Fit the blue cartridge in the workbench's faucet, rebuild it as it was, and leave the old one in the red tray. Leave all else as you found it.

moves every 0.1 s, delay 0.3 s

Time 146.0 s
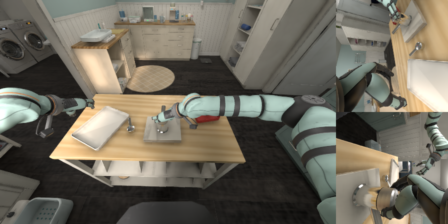C547 R493608337482581555404498472047t508509604i516568605m502569605e590555299 L408588333461582542426499433059t513496604i518425606m503425605e366558240

R502499500
R502497500
R501496500
R502496499
Rt504536490
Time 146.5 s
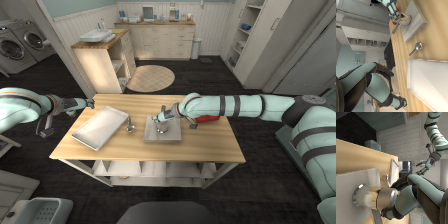C547 R493607337482582555404498472047t507509604i516568605m502569605e590555299 L408588333461582542426499433059t513496604i518425606m503425605e366558240

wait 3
R502499499t503530493i500481496m501487497
R502501499t502521497i500486498m500491498
Rt501507500i500495500m500497500
Rt500499500i499500500m500501500
Ri499501500
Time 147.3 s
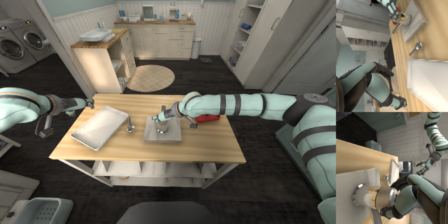C547 R493607336483582555404499472047t509510604i518568605m503569606e590554298 L408587332461582542426499433059t513496604i518425606m503425605e366557239

Rt501499500i500502500m500502500
R501500499t501498500i500502500m500502500
Rt501494500i500505500m500505500
Rt502493500i500508500m501507500
Rt502495500i500505500m501504500
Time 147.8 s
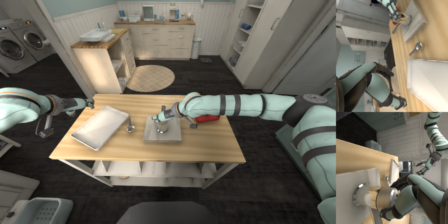C547 R493607337483582555404499472051t509508604i517571605m503572606e590554299 L408588332461582542426499433059t513496604i518425606m503425605e366557240

Rt502499500i501500500m500500499
Ri500498500
hold
Rt501501500
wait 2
R502489495 L515507498500505500500
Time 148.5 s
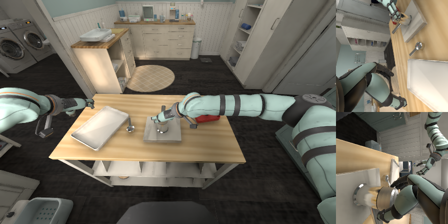C547 R493607337483582555404499472062t512502604i517576605m503576605e590554298 L408588332461582542426499433059t513496604i518425606m503425605e366557239

R504478490 L530516497500510499500
R505471487 L540521497499513499500
R507469487 L546525497499515499500
R517477493500504500500 L549528497499517499500
R530487500500509500500 L549529497499517499500e518537521
R542491503500513500500 L547529497499516499500e520535519
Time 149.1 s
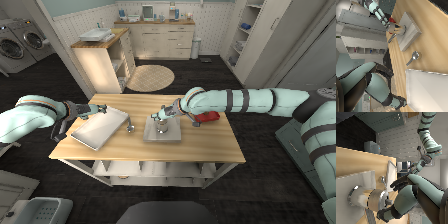C547 R494600333483582555404499472061t513502604i517576605m503576605e593549298 L419594332467583546418499443059t513496604i518425606m503425605e367564244

R550491504499516500500 L542529497499516499500e519530515
R553492504499517500500 L530527497499513499500
R554494505500517500500 L517523497500509500500
R553495505500517499500 L507512498500505500500
R553496505500517499500
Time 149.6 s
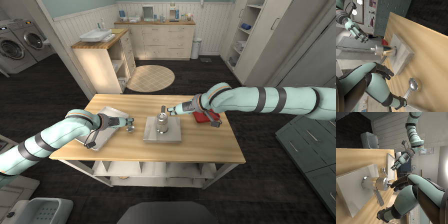C547 R515592334495582557400498494061t513502604i517576605m503576605e606543288 L446613331485584552404500474059t513496604i518425606m503425605e376583254

R554496506500517499500
R554496506500517499500
R553496506500517499500
R552496505499516499500
R549496505499516499500
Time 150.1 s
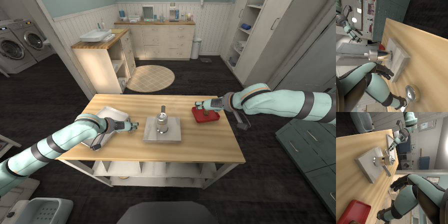C547 R543590337512582556403499523061t513502604i517576605m503576605e621539270 L450618331489584553402500480059t513496604i518425606m503425605e379587255

R544496505500515500500
R533497504500511500500
R521498502500507499500
R510498500
R503498499
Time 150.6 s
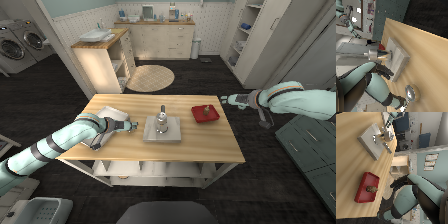C547 R573588340529582548415499553061t513502604i517576605m503576605e628534256 L449618331489584553402500480059t513496604i518425606m503425605e379587255

hold
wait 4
R498498500
hold
R499499499
hold
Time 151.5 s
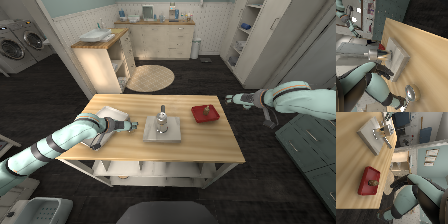C547 R577588341532582547417500556061t513502604i517576605m503576605e628534253 L449618331489584553402499480059t513496604i518425606m503425605e379587255

hold
L497510505500499500500
L494521511
L494525512500499499500
L495524512t500497500i500501500m500503500
L497522511t500491500i500507500m500508500
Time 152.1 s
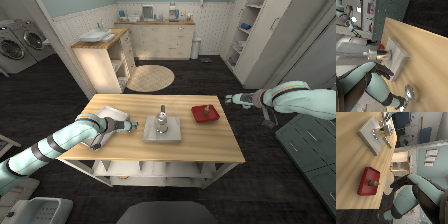C547 R577588341532582547417500556061t513502604i517576605m503576605e628534254 L449620332488584552402499479059t513496604i518425606m503425605e379588255

L497519509t500488500i500511500m500512500
L498510505t500488500i500511500m500512500
L500502501t500489500i500511500m500512500
L500499499t500498500i500502500m501500500
Lt501489498i499506499m501502499
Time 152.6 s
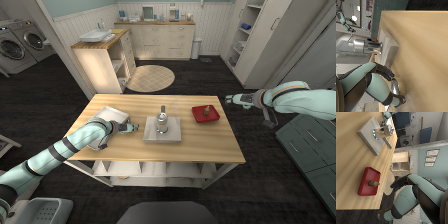C547 R577588341532582547417500556061t513502604i517576605m503576605e628534253 L446634339489585552402500478046t513489604i518431606m503432605e383593256

Lt502480496i499510498m501504498
Lt502478495i499513497m500507498
Lt502477494i500516496m500510497
Lm500510498
hold
Li499515497m500509498
L500497499t503473492i499517496m500510497
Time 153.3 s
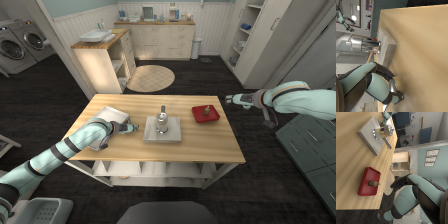C547 R577588341532582547417500556061t513502604i517576605m503576605e628534254 L446634339489585552402500478037t513486604i518436605m503436605e384594256

L500491499t504466488i499522494m501512496
L500483499t503465488i499523493m501513496
L502473499501502500500
L504465499501504500500e495486509
Re499497502 L506455499500505500500t503465487e495480513
L508448499500506500500
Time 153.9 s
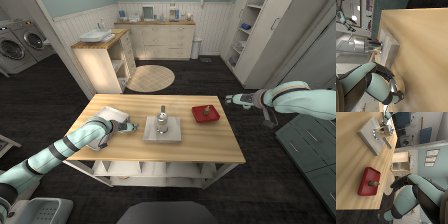C547 R577588341532582547417500556061t513502604i517576605m503576605e628534253 L447631339489585552402500478036t513485604i518436605m503436605e383592256

L513447498500507500500
L520450498500507500500
L531458498500507500500
L542468497499508500500
L549480496499508500500
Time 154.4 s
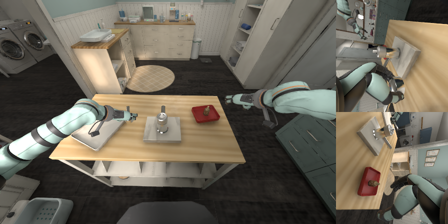C547 R577588341532582547417500556061t513502604i517576605m503576605e628533254 L451607339494584554401500488036t513485604i517436605m503436605e380580264

L552490497500507500500
L551496497501506499500e535509528
L548497496501506499500t502465488e535509524
L537498496500505499500
L524498497
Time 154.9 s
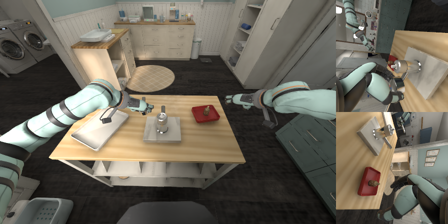C547 R577588341532582547417500556061t513502604i517576605m503576605e628533253 L474593338500585553400499502036t513485604i517436605m503436605e391574281

L511498497
L502499498501501500500
hold
hold
hold
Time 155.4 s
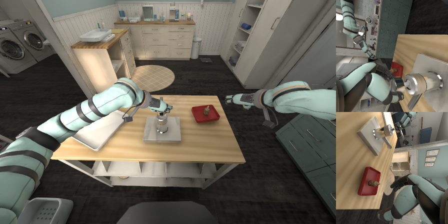C547 R576588341532582547417500556061t513502604i517576605m503576605e628533253 L492592337504585553400500508036t513485604i517436605m503436605e404576289

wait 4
L498498499
hold
hold
Lt501465488
hold
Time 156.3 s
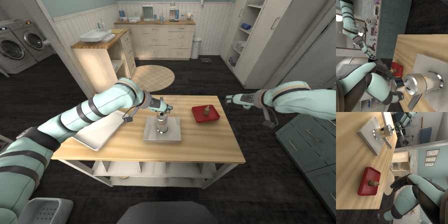C547 R577588341532582547417500556061t513502604i517576605m503576605e628533253 L492593337505584554400500509036t513485604i517436605m503436605e404576289

L499499499
L499501499502500499500
L499502499505501499500
L499503498505501499500
L499503498
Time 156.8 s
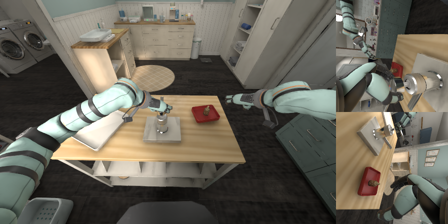C547 R577588341532582547417500556061t513502604i517576605m503576605e628533253 L492593337505584554400500509036t511485604i517436605m503436605e404576289

L499503499501500500500
L499503499
L499503499
R499498499 L499503499
L499503499t505465488i500523494
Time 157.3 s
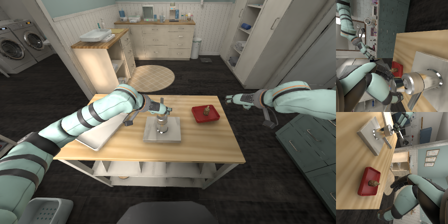C547 R577588341532582547417500556061t513502604i517576605m503576605e628533253 L492595337506581559401500510036t511485604i517436605m503436605e403580287

hold
hold
hold
hold
L498503499
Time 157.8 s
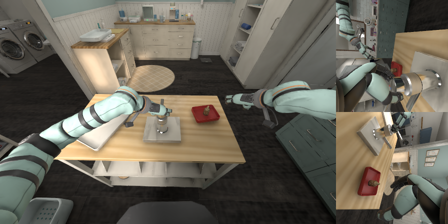C547 R576588341532582547417500556061t513502604i517576605m503576605e628533253 L492597337506581559401500510036t511485604i518436605m503436605e403581286

L498507499
L499508499
L499509499
L498511500t507465487
L498512500t507465488i499523493
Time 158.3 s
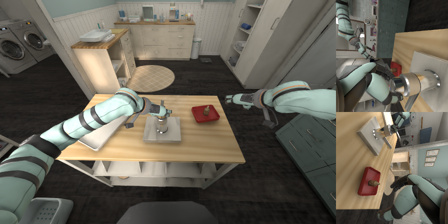C547 R576588341532582547417500556061t513502604i517576605m503576605e628533254 L492598337507581559401501510036t510485604i518436605m503436605e403582286

hold
hold
hold
hold
L499505501
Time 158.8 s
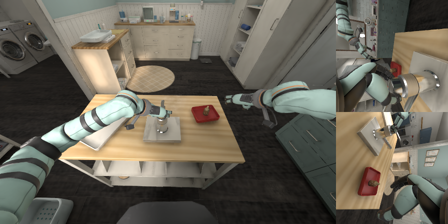C547 R576588342532582547417500556061t513502604i517576605m503576605e628533255 L492600338507580560400501510036t507485604i516437605m502436605e403584286

L499499501
L499497501
L499496500
L498496500
L498496499501500500500
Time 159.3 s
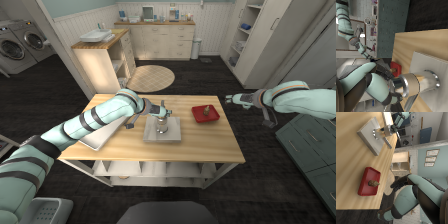C547 R576588341532582547417500556061t513502604i517576605m503576605e628533254 L492599337507581559401501510036t509485604i517437605m503436605e403583286

L499497499
Lt504465488
hold
hold
L499499499t503468489i499522494m500512496
L498501499t502477494i500515497m500509498
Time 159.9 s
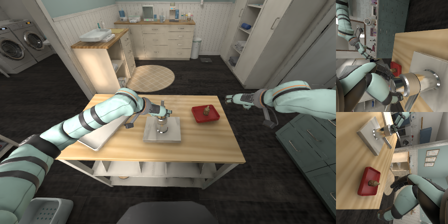C547 R576588341532582547417500556061t513502604i517576605m503576605e628533253 L492598337507581559401501510037t511485604i518437605m504436605e403582286

Lt501492499i500505499m500503499
Lt501501500i500499500m501500500
Lt501501500m500499500
Lt501502500i500499500m500499500
Lt501502500i500498500m500498500
Lt501506500i500495500m500495500
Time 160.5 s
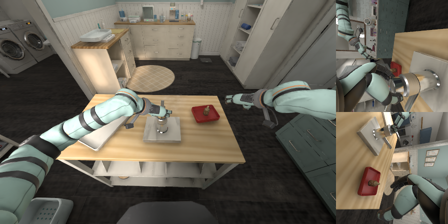C547 R576588341532582547417500556061t513502604i517576605m503576605e628533254 L492599337507580559401501510039t510487604i518435605m504435606e403582286

Lt501506500i500492500m500492499
Lt501504500i500495500m500495500
Lt501501500i500499500m500499500
Li500502500m500502500
L500499499
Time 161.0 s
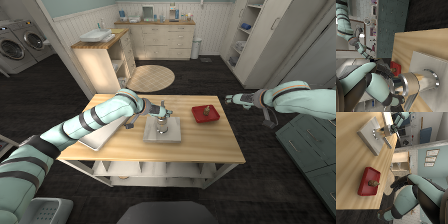C547 R576588341532582547417500556061t513502604i517576605m503576605e628533253 L492599337506581559401501510048t511491604i518431605m504431606e403582286

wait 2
L499490495t500502500i500497500m500497500
L498481491
L498476489e498489504
L496474488t501502500e496488504
L484479492500496500500e488488498
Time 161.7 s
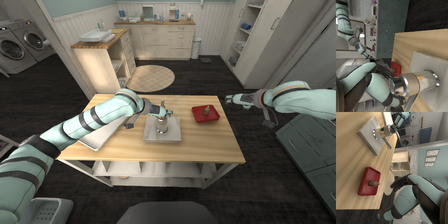C547 R576588341532582547417500556061t513502604i517576605m503576605e628533253 L492598336507580559401501510052t512493604i518428605m504428605e402581286

L470488497499491500500
L457492499499488500500t500501500
L449494499500485500500
L445496499500484500500
L445498499499484500500i500499500m500499500
